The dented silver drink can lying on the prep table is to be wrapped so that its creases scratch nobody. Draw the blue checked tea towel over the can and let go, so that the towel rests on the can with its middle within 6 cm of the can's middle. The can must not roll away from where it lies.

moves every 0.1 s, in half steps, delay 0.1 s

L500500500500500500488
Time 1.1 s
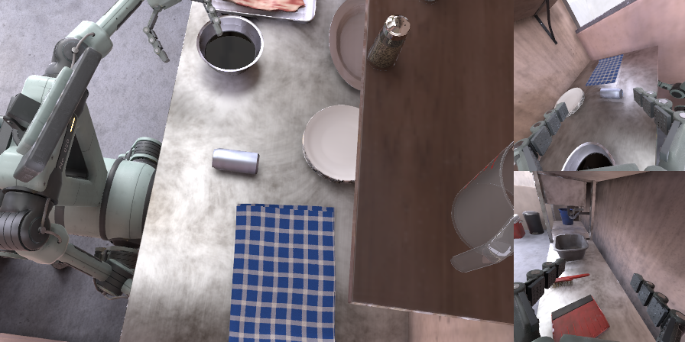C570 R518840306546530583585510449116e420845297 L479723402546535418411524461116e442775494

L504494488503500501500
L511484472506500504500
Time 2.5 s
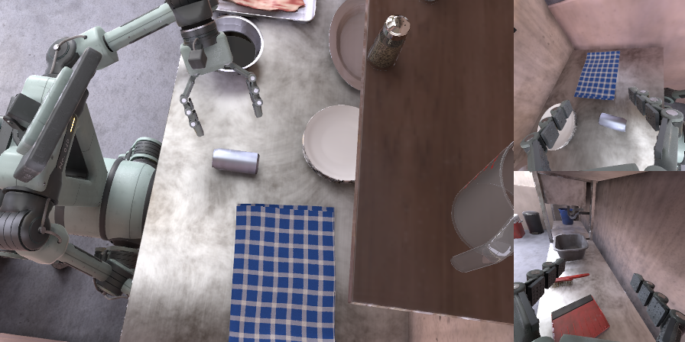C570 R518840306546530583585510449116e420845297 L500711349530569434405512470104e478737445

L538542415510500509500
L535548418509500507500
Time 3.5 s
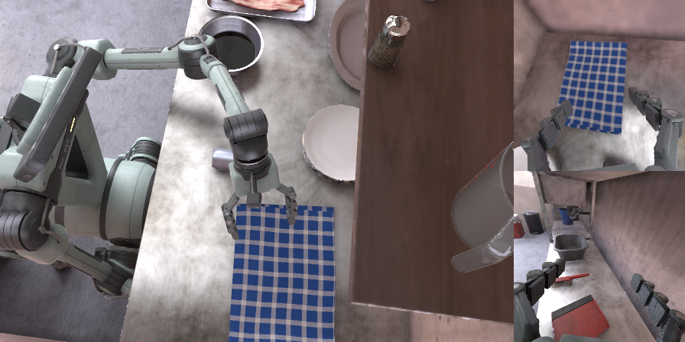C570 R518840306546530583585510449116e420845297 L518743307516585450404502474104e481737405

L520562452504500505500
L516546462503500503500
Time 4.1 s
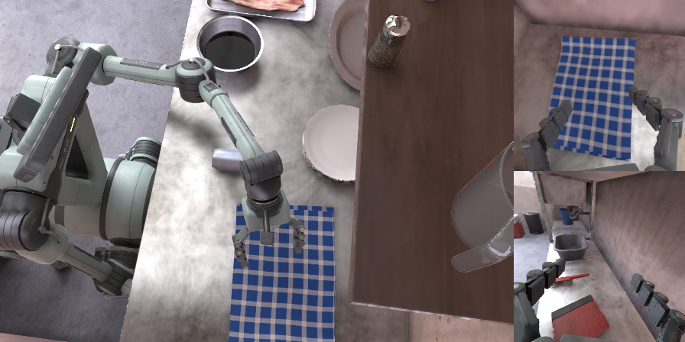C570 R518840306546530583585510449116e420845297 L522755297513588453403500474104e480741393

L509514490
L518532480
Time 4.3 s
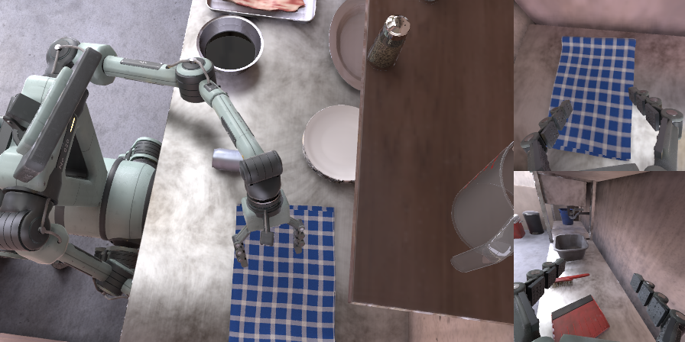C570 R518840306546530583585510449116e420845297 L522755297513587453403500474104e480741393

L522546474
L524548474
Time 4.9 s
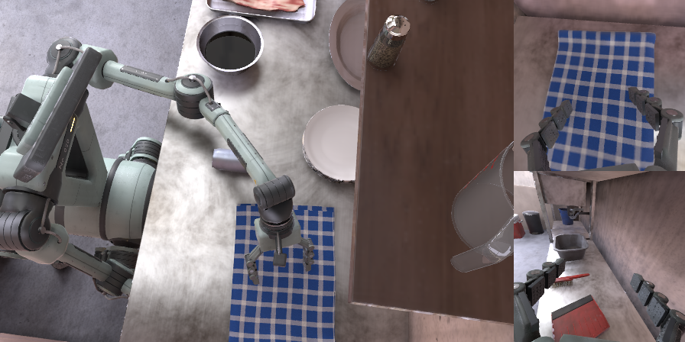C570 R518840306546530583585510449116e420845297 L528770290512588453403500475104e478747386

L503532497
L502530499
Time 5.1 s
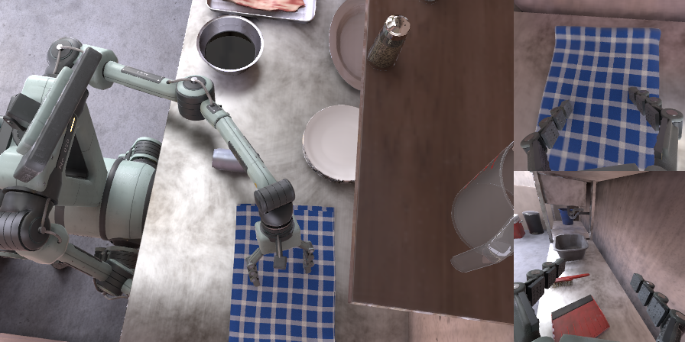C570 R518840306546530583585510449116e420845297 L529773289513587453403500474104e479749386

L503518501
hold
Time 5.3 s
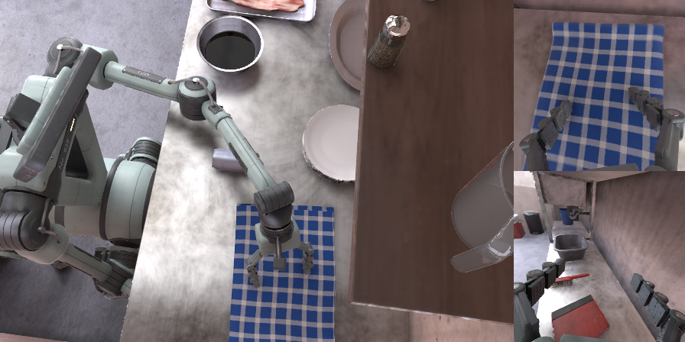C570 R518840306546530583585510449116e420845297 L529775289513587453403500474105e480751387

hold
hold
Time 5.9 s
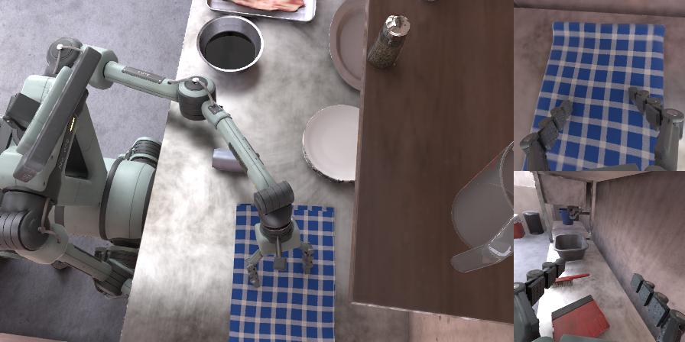C570 R518840306546530583585510449116e420845297 L529775289513587453404500474102e480751387

L503508503501500502490
L503508501501500502490
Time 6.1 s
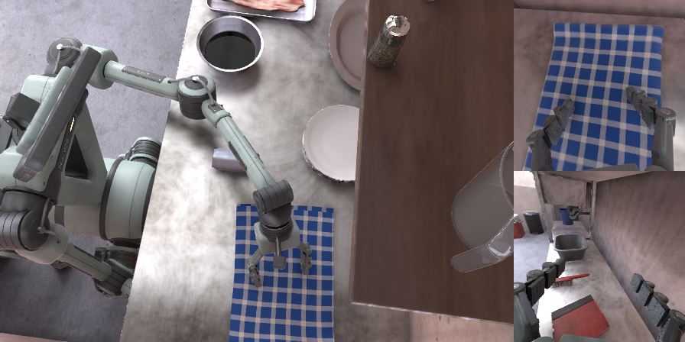C570 R518840306546530583585510449116e420845297 L529775290513587453404500474097e480751387

L501506502502500499490
L501504504502500499490
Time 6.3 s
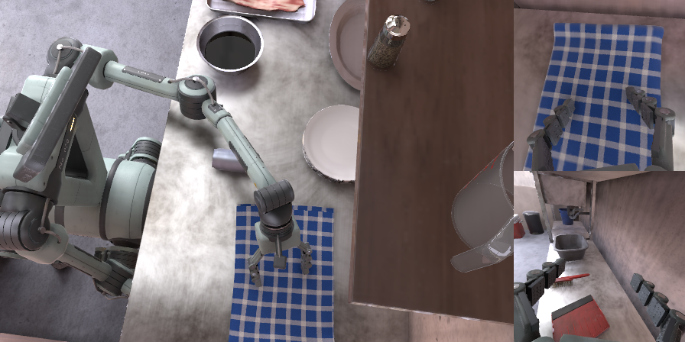C570 R518840306546530583585510449116e420845297 L529775290513587453403500474096e480751387

L501504504501500502490
L503506503501500502490
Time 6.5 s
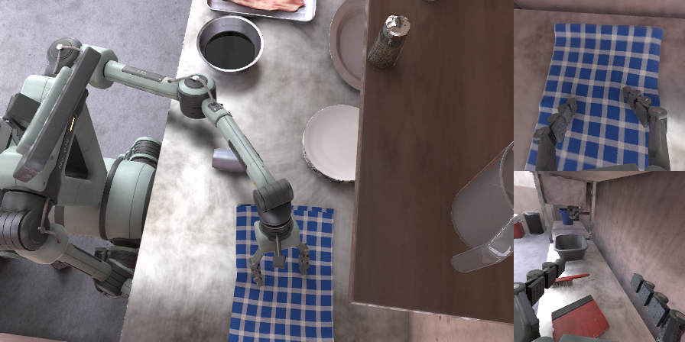C570 R518840306546530583585510449116e420845297 L529774290513587453403500474086e480750388

L501504502502500499490
L500506500502498499490
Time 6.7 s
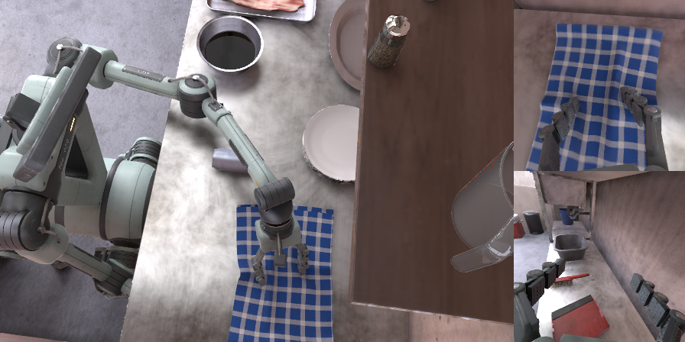C570 R518840306546530583585510449116e420845297 L529773291513587453403500474077e480750388

L501506502500498500490
L501508502501498502490
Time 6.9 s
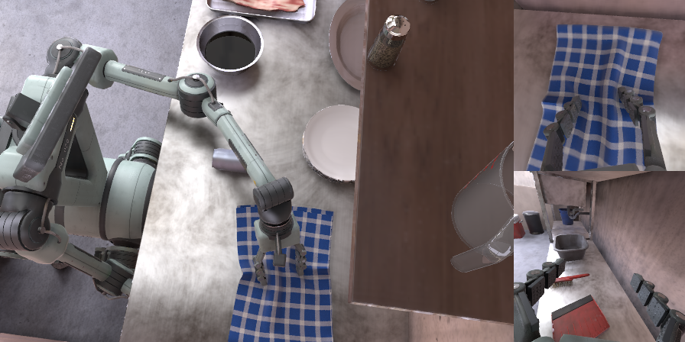C570 R518840306546530583585510449116e420845297 L529773291513587453404500473069e480750388

L503508501503498501490
L502508499502500499490
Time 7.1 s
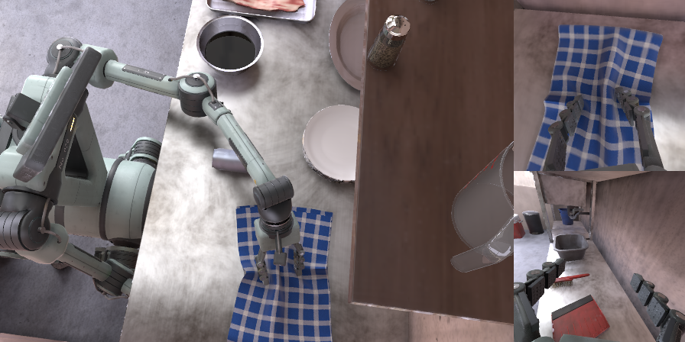C570 R518840306546530583585510449116e420845297 L529773291513587453404499472061e480750388

L500510500502500499490
L500510500503498501490
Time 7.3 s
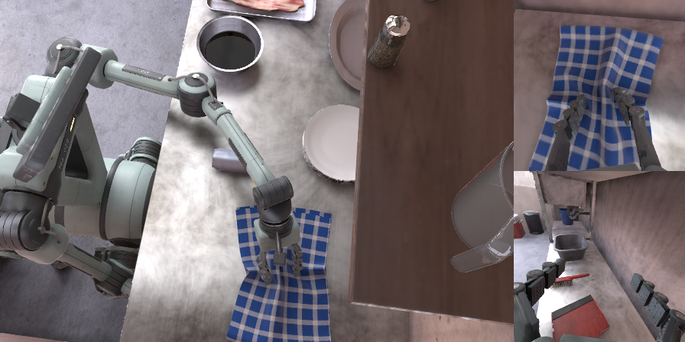C570 R518840306546530583585510449116e420845297 L529772291514587453404500473053e480750388

L502510499503498501490
L503512501502500499490
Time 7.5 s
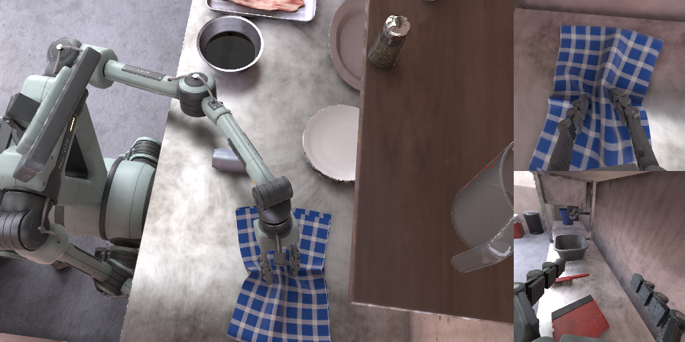C570 R518840306546530583585510449116e420845297 L528772291514587453404500472044e480750388

L503512501502500499490
L503512501502500499490
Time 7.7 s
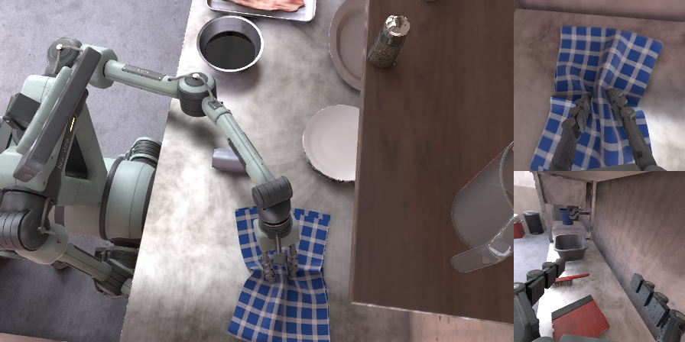C570 R518840306546530583585510449116e420845297 L528772291514587453404500472034e480750388

L502512499502500499490
L503512501503500501490
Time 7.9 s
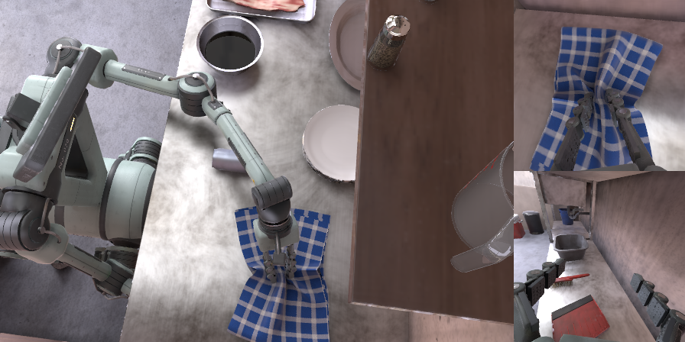C570 R518840306546530583585510449116e420845297 L528772291514587453404500472025e480750388

L504512500503500501490
L504512500502500499491
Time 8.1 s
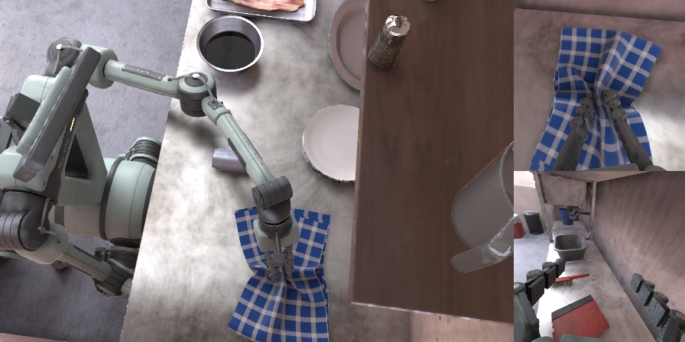C570 R518840306546530583585510449116e420845297 L528772291513587453404500472017e480750388

L503510501502500499493
L503510501502500499494
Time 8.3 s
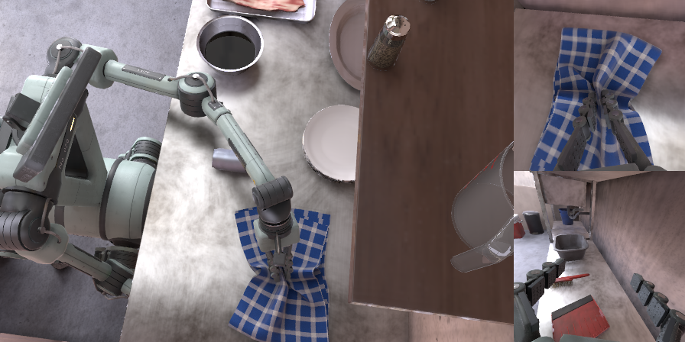C570 R518840306546530583585510449116e420845297 L528772291514587453404500472010e480750388

L502510499500500500495
hold
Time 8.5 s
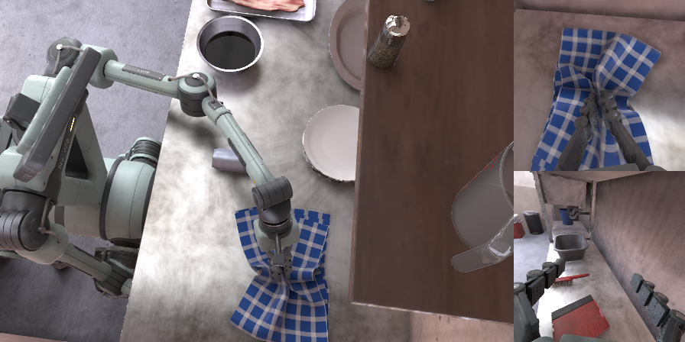C570 R518840306546530583585510449116e420845297 L528772291514587453404500472007e480750388

L503510501503498501500
hold
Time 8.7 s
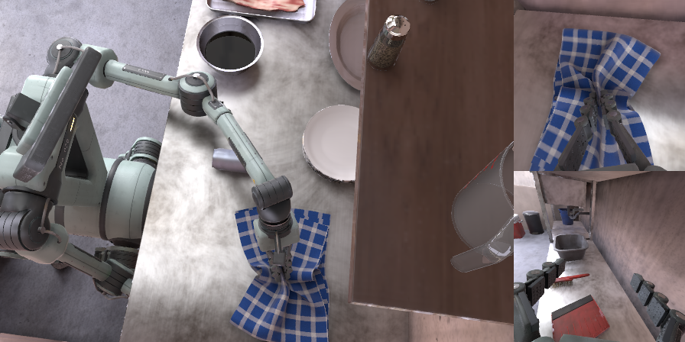C570 R518840306546530583585510449116e420845297 L529772291514587453404500472007e480750389

hold
hold
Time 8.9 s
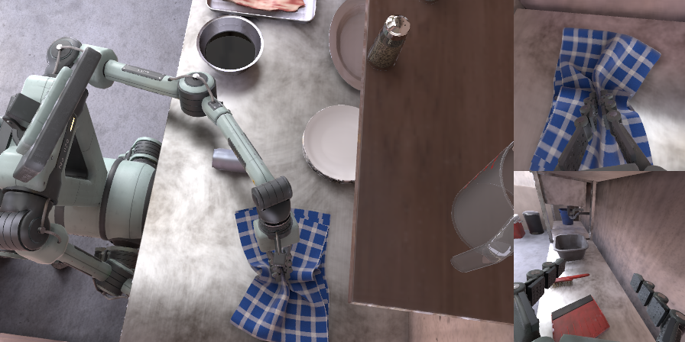C570 R518840306546530583585510449116e420845297 L529772291514587453404500471007e480750388

hold
hold
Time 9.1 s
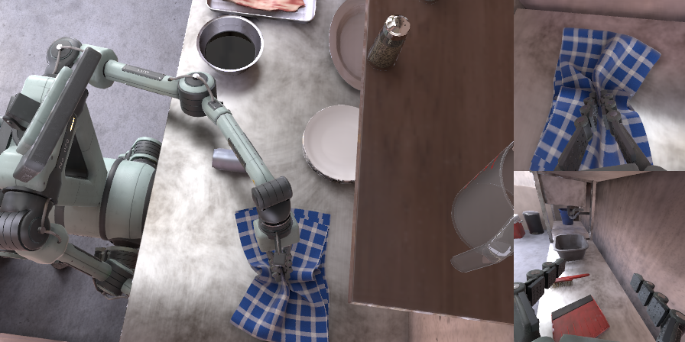C570 R518840306546530583585510449116e420845297 L529772291514587453404500471007e480750388

L497490503
L491468510
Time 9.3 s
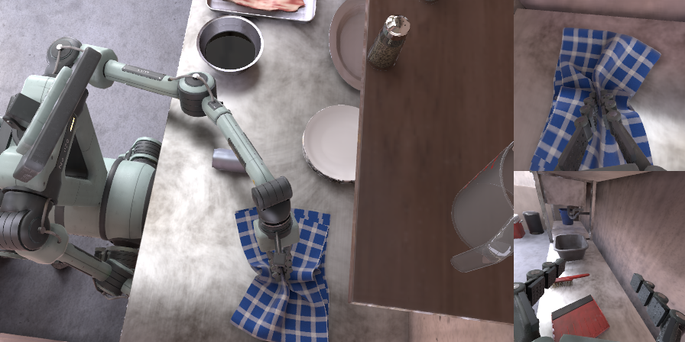C570 R518840306546530583585510449116e420845297 L528772291514587453404500471007e480750388

L484440515500502500500
L479420519
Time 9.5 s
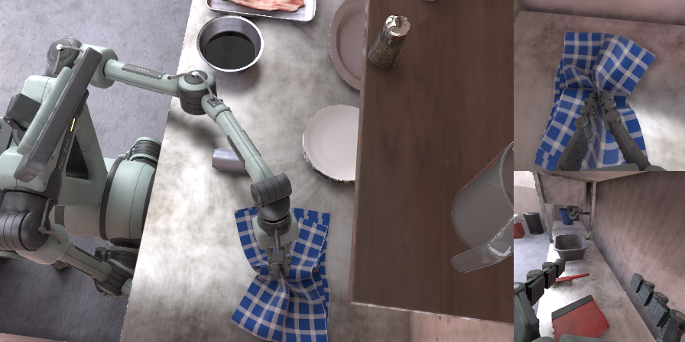C570 R518840306546530583585510449116e420845297 L527768292514587454404500472006e480748389

L476412522e490458502
L474410523
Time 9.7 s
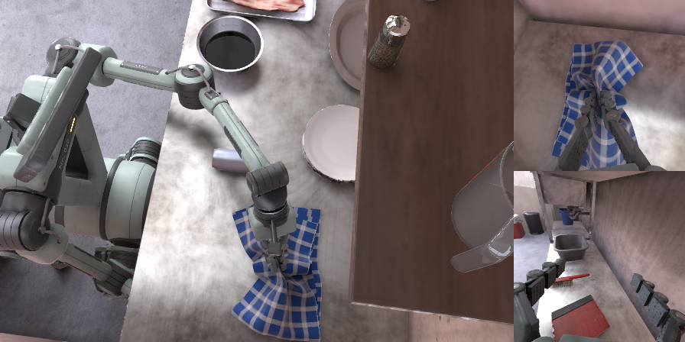C570 R518840306546530583585510449116e420845297 L525758295514587453404500472006e479743390

L471412524503500501500
L469412525505498502500
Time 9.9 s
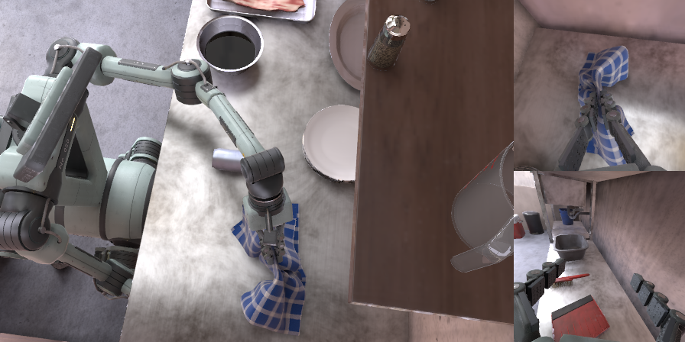C570 R518840306546530583585510449116e420845297 L522748297514587453404500472006e478738390

L469414527505496502500
L468414527505496502500
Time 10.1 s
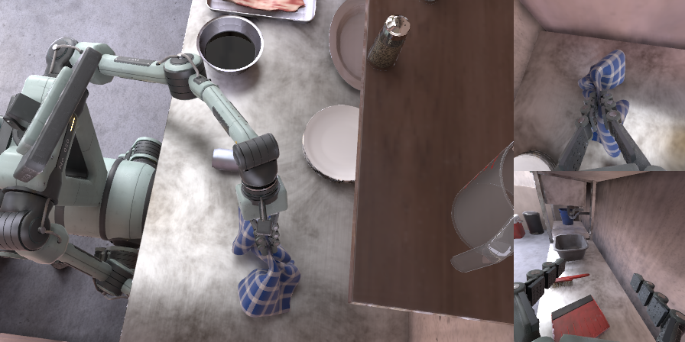C570 R518840306546530583585510449116e420845297 L518738300513588455404500471006e475732389

L469418527505496502500
L471428524504496500500
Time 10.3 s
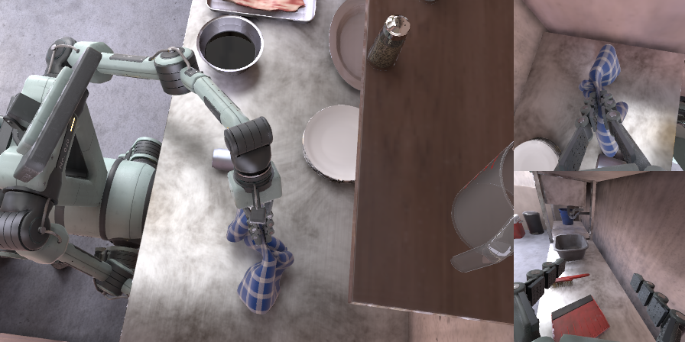C570 R518840306546530583585510449116e420845297 L515729303513589457405499470006e471725388

L476444522504496500500
L484458515
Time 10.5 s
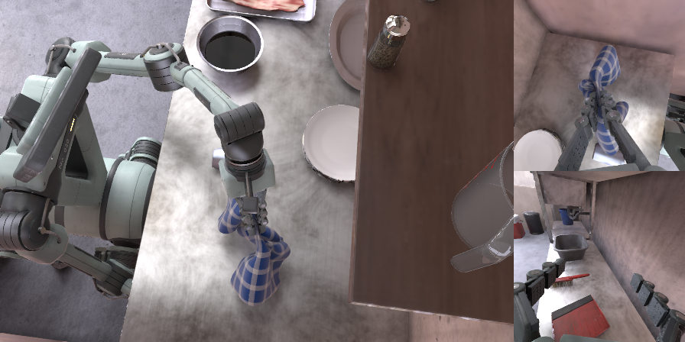C570 R518840306546530583585510449116e420845297 L512721306514590459405500468006e467720387

L491478505
hold
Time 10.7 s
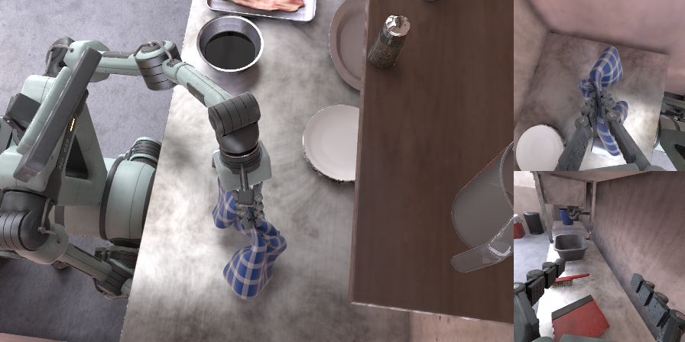C570 R518840306546530583585510449116e420845297 L510717307513590460405500468006e464716386

hold
hold
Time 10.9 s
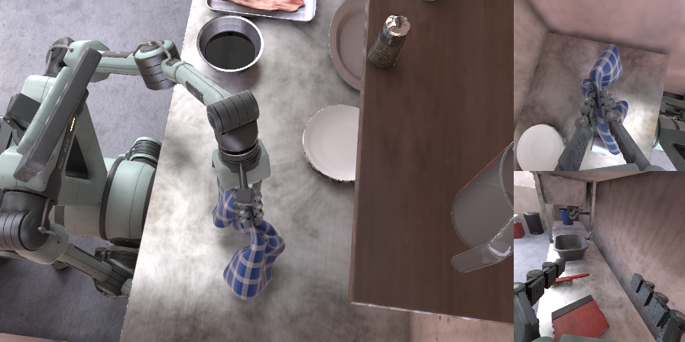C570 R518840306546530583585510449116e420845297 L510717307513590460405500468006e463716386

hold
hold
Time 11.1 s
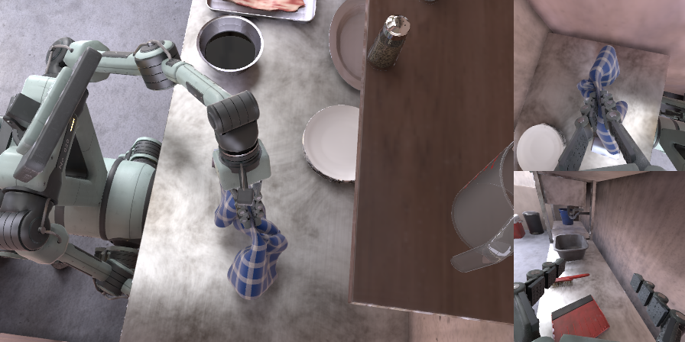C570 R518840306546530583585510449116e420845297 L510717307513590460405500468006e464716386

hold
hold
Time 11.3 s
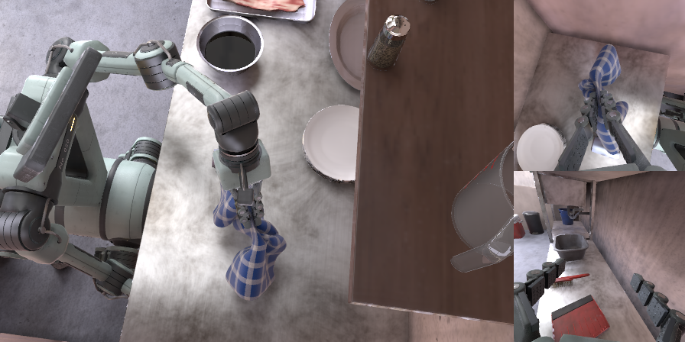C570 R518840306546530583585510449116e420845297 L510717307513590460405500468006e464716386

hold
hold
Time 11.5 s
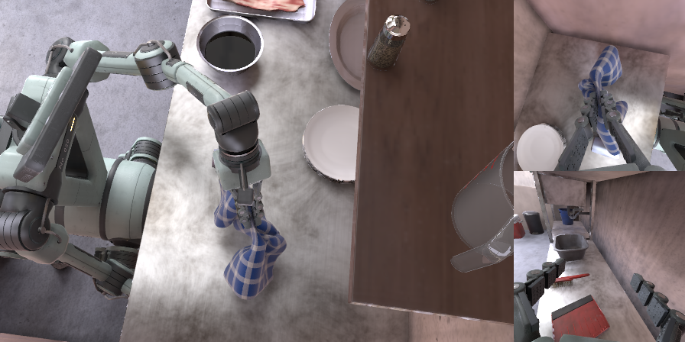C570 R518840306546530583585510449116e420845297 L510717307513590460405500468006e464716386

hold
hold
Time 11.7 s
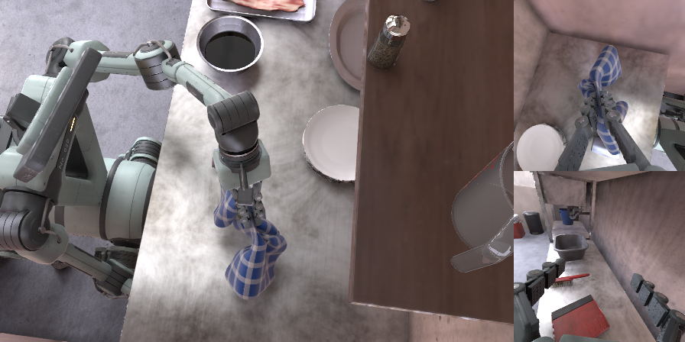C570 R518840306546530583585510449116e420845297 L510717307513590460405500468006e464716386

hold
hold
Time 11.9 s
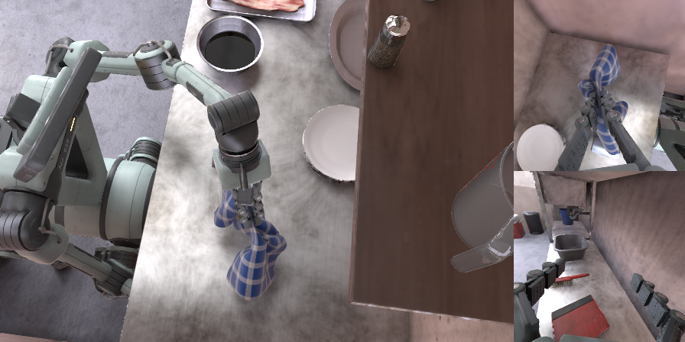C570 R518840306546530583585510449116e420845297 L510717307513590460405500468006e464716386

hold
hold
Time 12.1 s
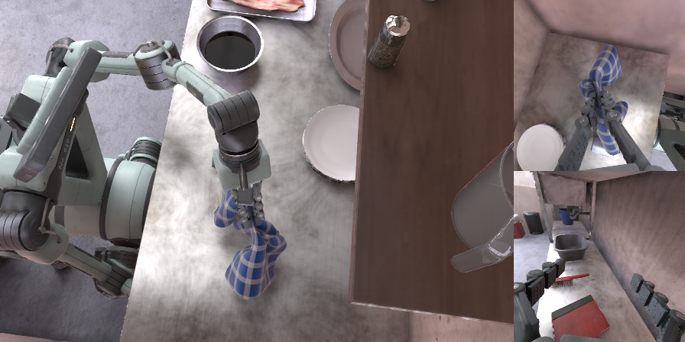C570 R518840306546530583585510449116e420845297 L510717307513590460405500468006e464716386

hold
hold
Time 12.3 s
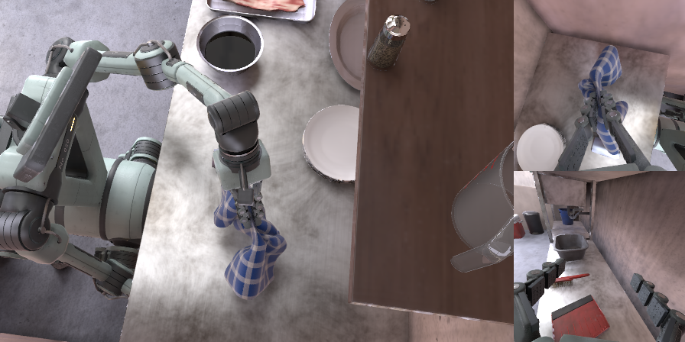C570 R518840306546530583585510449116e420845297 L510717307513590460405500468006e464716386

hold
hold
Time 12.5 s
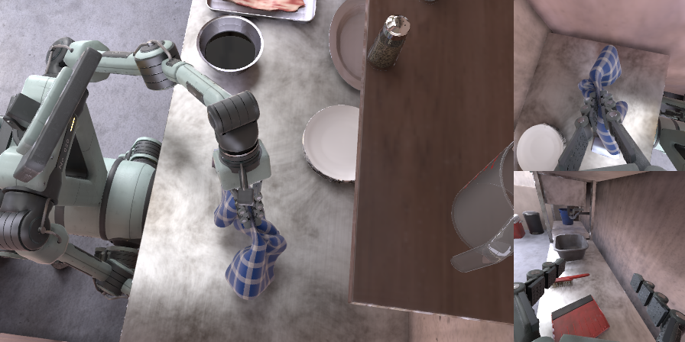C570 R518840306546530583585510449116e420845297 L510717307513590460405500468006e464716386

hold
hold
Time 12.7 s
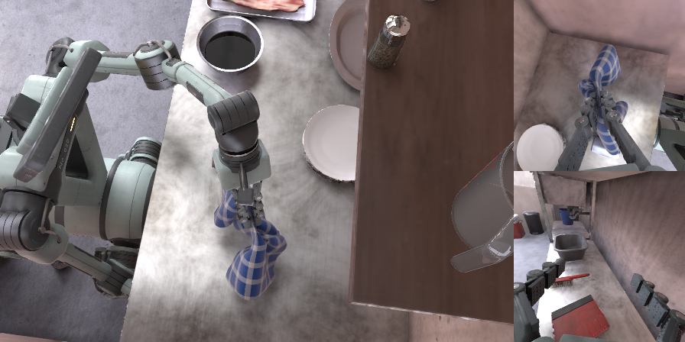C570 R518840306546530583585510449116e420845297 L510717307513590460405500468006e464716386

hold
hold
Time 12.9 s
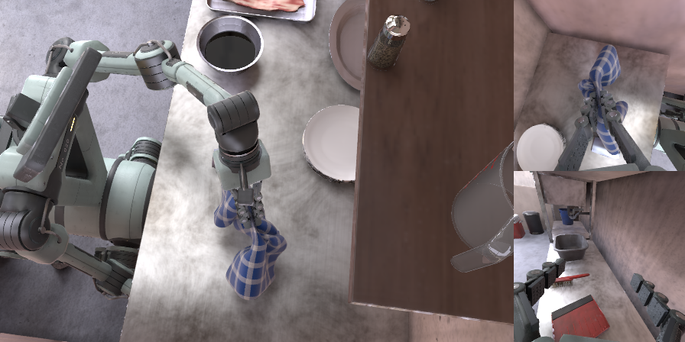C570 R518840306546530583585510449116e420845297 L510717307514590460405500468006e464716386

hold
hold
